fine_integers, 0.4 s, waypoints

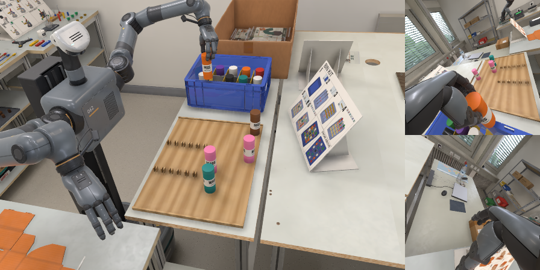R 481 -479 1228, -1 1 -100, 87 -49 -1, 96, tips 17 -13 122, 29 106 123, 6 107 125, -18 107 121. L 409 444 1200, -3 -21 -98, -74 66 -12, 37, tips 16 -18 123, 26 -72 125, 6 -71 124, -14 -43 57. Camera 957 -864 1895, -33 70 -63, 93 36 -8
48086,-47907,122850,-27058,-15810,23,9600,1687,-1270,12194,2906,10596,12349,560,10700,12461,-1797,10679,12108,40859,44425,119993,12181,-27588,2733,3655,1600,-1815,12349,2579,-7189,12478,560,-7052,12407,-1352,-4251,5669

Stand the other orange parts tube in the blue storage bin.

48105,-47892,122844,-27064,-15810,32,9600,1682,-1267,12195,2905,10593,12351,560,10697,12462,-1797,10676,12109,40342,49276,114132,13214,-27178,2658,2190,1824,-3813,11950,2483,-6040,12217,560,-6305,12152,-1329,-4177,5732
